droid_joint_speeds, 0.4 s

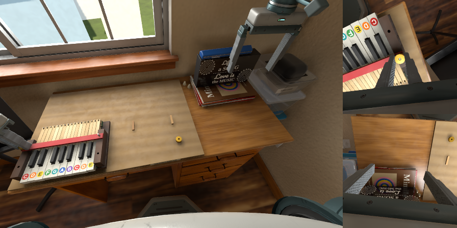R joints 109 55 -88 112 -73 102 -121, 527 -308 282, 0 0 -100, 0 100 0, 128. L joints 33 92 -37 125 -91 86 -155, 394 512 93, 0 0 -100, 14 99 0, 23. Torso joints 643. Base. Camera 129 -5 571, 61 -5 -79, -8 -100 0

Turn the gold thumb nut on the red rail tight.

[0.00, 0.00, 0.00, 0.00, 0.00, 0.00, 0.00, 0.00, -0.03, 0.01, 0.02, 0.00, 0.01, -0.02, 2.10, 0.70, 0.000, 0.000, 0.000, 0.000]
